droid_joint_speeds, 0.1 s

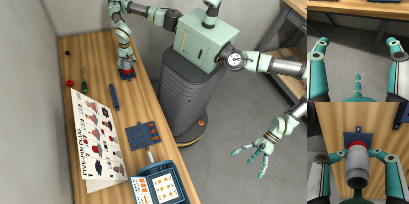R joints 91 71 -92 137 125 -109 153, 327 -312 92, -1 0 -100, 61 -80 0, 53, tips 0 -35 146, 30 17 146, -29 17 146. L joints 43 119 -94 122 -65 -13 -90, 296 575 68, 76 3 -65, 24 -94 24, 142, tips 0 82 147, 71 -41 147, -71 -41 147. Torso joints 304. Base. Camera 849 401 992, -42 -36 -84, -72 70 6

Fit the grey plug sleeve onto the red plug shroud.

[-0.14, 0.01, 0.23, 0.01, 0.08, -0.12, -0.21, 0.73, 0.000, -0.075, 0.030, 0.074, 0.046, 0.050, -0.081, 0.053, 0.060, 0.00, 0.03, 0.03, 0.02, -0.01, 0.04, 0.01, 0.00, 0.000, 0.000, 0.000, 0.000, 0.000, 0.000, 0.000, 0.000, 0.000, -0.015, 0.000, 0.000, 0.00]
